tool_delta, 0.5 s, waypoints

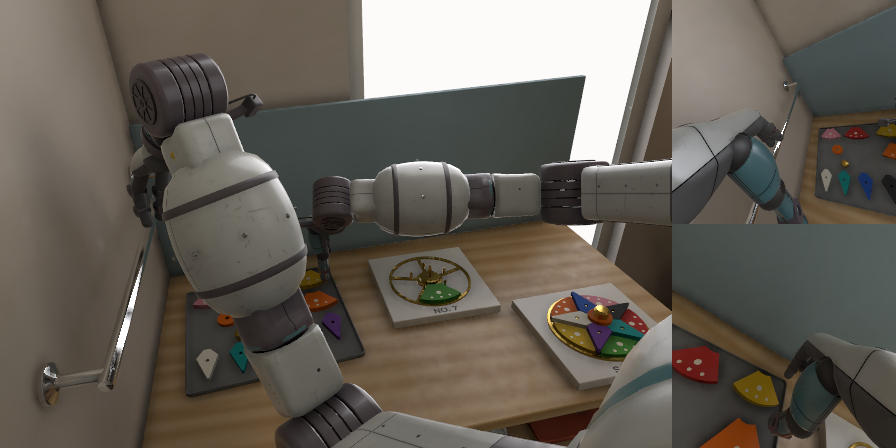R -70 663 967, 0 100 2, -16 -2 99, 41, tips 21 16 153, 21 100 155, 8 54 93. L -255 362 640, 0 100 0, 74 0 -67, 119, tips 21 14 152, 30 -130 154, 6 -130 154. Base. Camera 723, -3 50 87, 100 5 0

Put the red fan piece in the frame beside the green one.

R574495485500500499499t500500500m500500499 L500499500500500500500t500500500i500500500m500500500 B500500500
